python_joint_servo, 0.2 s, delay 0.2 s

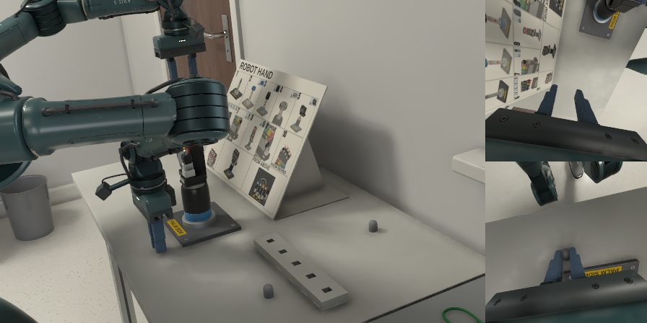R joints 91 34 -117 121 -104 67 -82, 339 -112 17, 1 1 -100, 14 99 1, 14. L joints 110 20 -105 63 -70 91 -59, 573 136 255, 1 0 -100, -99 17 -1, 34. Torso joints 316. Base. Camera -57 -1090 567, 50 79 -36, 82 -56 -10
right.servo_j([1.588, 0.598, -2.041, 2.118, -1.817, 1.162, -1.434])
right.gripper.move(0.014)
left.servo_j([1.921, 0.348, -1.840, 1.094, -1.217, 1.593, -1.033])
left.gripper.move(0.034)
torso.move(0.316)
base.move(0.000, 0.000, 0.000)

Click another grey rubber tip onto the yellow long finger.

right.servo_j([1.652, 0.623, -1.993, 2.160, -1.735, 1.212, -1.448])
right.gripper.move(0.010)
left.servo_j([1.920, 0.347, -1.840, 1.092, -1.217, 1.593, -1.034])
